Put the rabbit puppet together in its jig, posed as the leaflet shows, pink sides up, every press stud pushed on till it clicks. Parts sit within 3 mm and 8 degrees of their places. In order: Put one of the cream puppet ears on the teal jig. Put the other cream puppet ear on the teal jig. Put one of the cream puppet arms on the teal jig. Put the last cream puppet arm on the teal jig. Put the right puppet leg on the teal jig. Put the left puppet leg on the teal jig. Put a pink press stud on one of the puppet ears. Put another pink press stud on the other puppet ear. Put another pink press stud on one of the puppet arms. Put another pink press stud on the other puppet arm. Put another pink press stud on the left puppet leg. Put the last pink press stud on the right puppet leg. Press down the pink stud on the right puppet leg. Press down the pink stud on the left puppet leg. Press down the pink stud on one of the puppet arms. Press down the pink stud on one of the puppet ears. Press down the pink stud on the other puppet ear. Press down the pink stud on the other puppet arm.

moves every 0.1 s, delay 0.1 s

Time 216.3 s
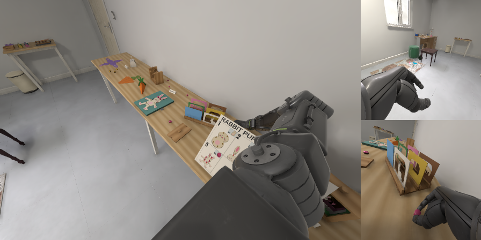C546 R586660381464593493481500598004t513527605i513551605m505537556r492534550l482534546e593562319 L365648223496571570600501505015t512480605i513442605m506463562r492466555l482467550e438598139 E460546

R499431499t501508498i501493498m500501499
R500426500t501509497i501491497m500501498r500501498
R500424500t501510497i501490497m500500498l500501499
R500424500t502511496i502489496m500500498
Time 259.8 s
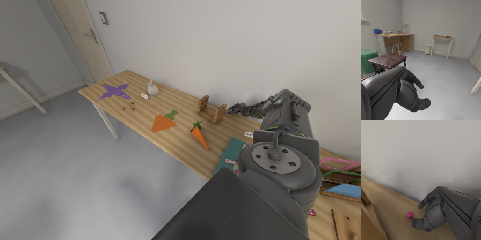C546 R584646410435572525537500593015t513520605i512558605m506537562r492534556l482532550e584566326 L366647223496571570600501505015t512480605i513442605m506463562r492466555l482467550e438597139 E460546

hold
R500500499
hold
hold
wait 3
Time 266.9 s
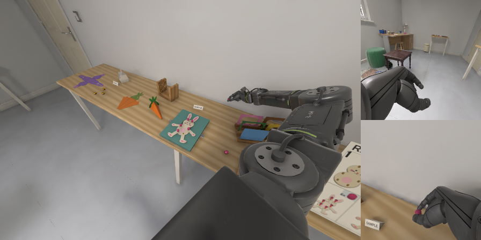C546 R578621413436572527538500592003t514529605i513552605m506537555r492535550l482534545e596555316 L365647224496571570600501505015t512480605i513442605m506463562r492466555l482467550e437597140 E460546

hold
hold
Rt501505498i500494498m500500501
hold
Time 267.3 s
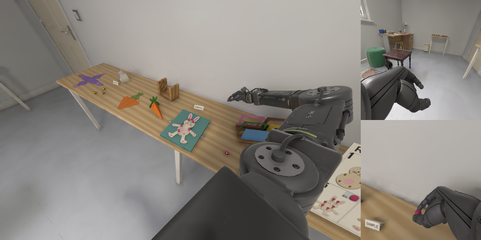C546 R579622413436572527538500592003t514529605i513552605m506537555r492535550l482534545e598555314 L366647223496571570600501504015t512480605i513442605m506463562r492466555l482467550e438597139 E460546

hold
hold
hold
R492499494500498500500
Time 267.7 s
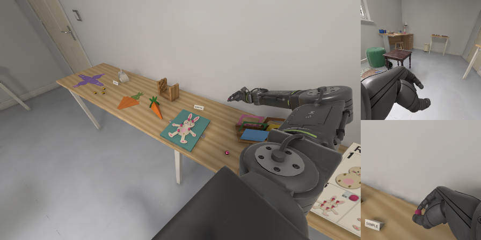C546 R579622413436572527538500592003t514528604i513552605m506537556r492535550l482534545e598555315 L366647223496571570600501505015t512480605i513442605m506463562r492466555l482467550e438597139 E460546

R482500487500495500500
R467500477500490500500
R454500469500486500500
R443501461500483500500
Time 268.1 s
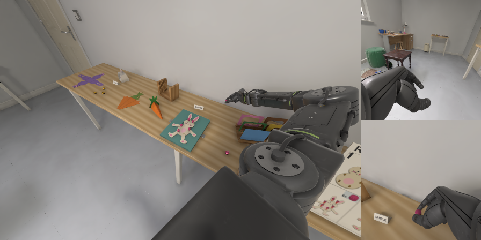C546 R572622408434572523532500595003t514528604i513552605m506537556r492535550l482534545e599554313 L365647223496571570600501505015t512480605i513442605m506463562r492466555l482467550e438597139 E460546

R436501457500481500500t501507498i501493498
R433501455500479500500t501508498i501492498m500501499r500500499l500501499
R431501454500479501500t501509497i502491497m500501498r500501498
R432502454500479501500t501510497i502490497
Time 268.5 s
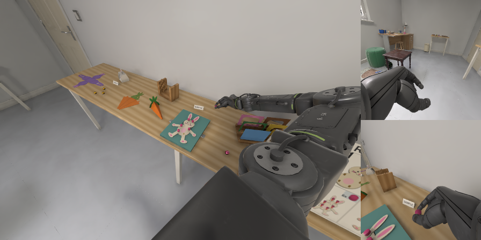C546 R552622395432572509513500599003t515529604i513551605m506537555r492535549l482534544e601552310 L365647223496571570600501505015t512480605i513442605m506463562r492466555l482467550e438597139 E460546

R431502453500479501500t501511496i502488496l500500499
R431501454500478500500m500500499r500500499
R431502454500478500500
R432507454499477500500t500511497
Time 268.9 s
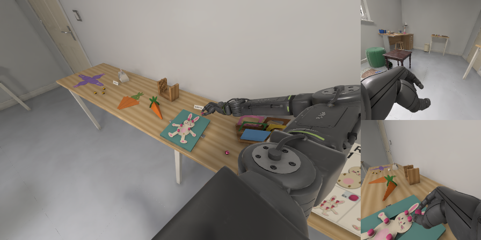C546 R530623380431572493490499599003t515529604i513551605m506538553r492536547l482535543e601551310 L366647223496571570600501505015t512480605i513442605m506463562r492466555l482467550e438597139 E460546

R434514456499477501500
R445528463499477501500
R458539472500478500500
R475540484500483500500t500510497i501490497l500501500
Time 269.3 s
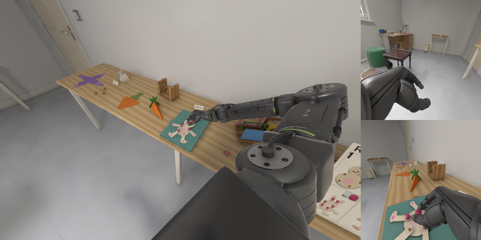C546 R510629366435572476465500594003t514529604i513551605m506538553r492536547l482535543e596554317 L366647223496571570600501505015t512480605i513442605m506463562r492466555l482467550e438597139 E460546

R488534492t501511496i502489496e481517518
R496522497500495501500e488509512
R499512498
R500505499501499500500t500509497i501491497
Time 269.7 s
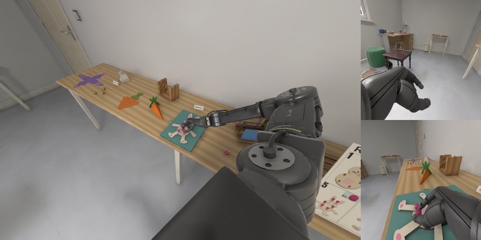C546 R506640363438572468454500589003t514529604i514551605m506538553r492536547l481535543e589561323 L366647223496571570600501504015t512480605i513442605m506463562r492466555l482467550e438597139 E460546

Rt500506499i500494499
Rt500504499i500496499m499500501r500500501l501499501
hold
Ri501495498m500499502r500499502l501499502
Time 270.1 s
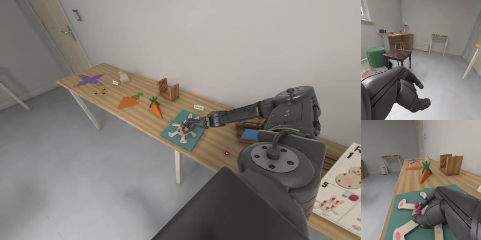C546 R506640363438572468453500589004t514528605i513552605m505538553r492536548l482535543e588561324 L366647223496571570600501505015t512480605i513442605m506463562r492466555l482467550e438597139 E460546

hold
hold
hold
R500500500
R500502500
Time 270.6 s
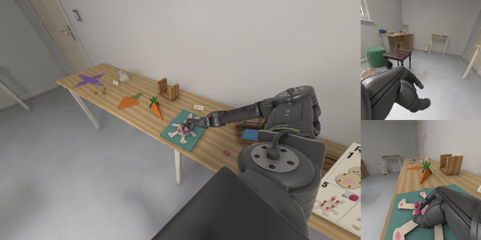C546 R506640363438572468453500589003t514528604i513551605m506537555r492535549l482534545e589561324 L366647223496571570600501505015t512480605i513442605m506463562r492466555l482467550e438597139 E460546

R501503499
R501504499
R501504499
R500505500
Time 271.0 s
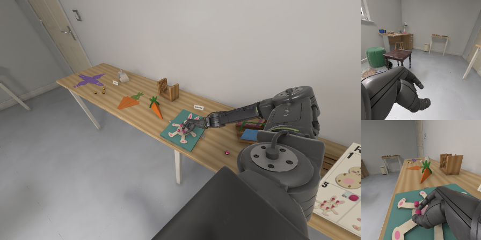C546 R506642363438572468453500589003t514528604i513551605m506537555r492535549l482534545e588561324 L366647223496571570600501505015t512480605i513442605m506463562r492466555l482467550e438597139 E460546

R500505500
R500505499
R500504499
R500499499t500507498i501494498
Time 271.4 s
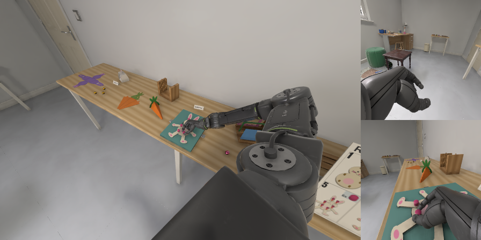C546 R506643363438572468453499589004t514528605i513551605m506537555r492535549l482534545e588562325 L366647223496571570600501505015t512480605i513442605m506463562r492466555l482467550e438597139 E460546

R500499500
Rr500501499l500500499
Rm500501499
hold
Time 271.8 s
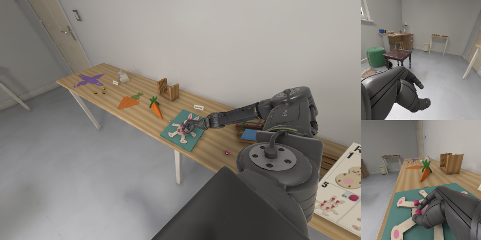C546 R506643363439572468453500588003t514528604i513551605m506537555r492535549l482534544e588562325 L366647223496571570600501505015t512480605i513442605m506463562r492466555l482467550e438597139 E460546

hold
R500496499t500508498i501492498
R500494499r500500499l500501499
R500493499t500506498i500494498
